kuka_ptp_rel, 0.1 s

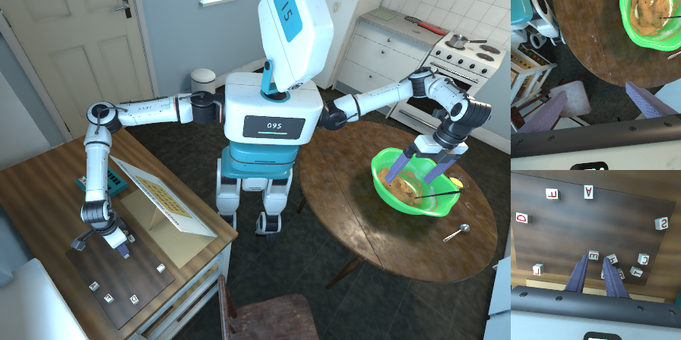R joints 84 81 -106 89 -90 68 54, 395 -521 62, -1 1 -100, -71 -70 0, 32. L joints 4 120 18 102 125 -103 20, 337 424 430, 0 0 -100, 0 100 0, 128. Torso joints 383. Base. Camera 805 -179 1003, -64 14 -75, 7 99 12

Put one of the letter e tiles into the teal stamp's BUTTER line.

R: PTP_REL {A1 1.77, A2 -0.34, A3 -2.07, A4 -0.20, A5 0.43, A6 -0.30, A7 0.01}
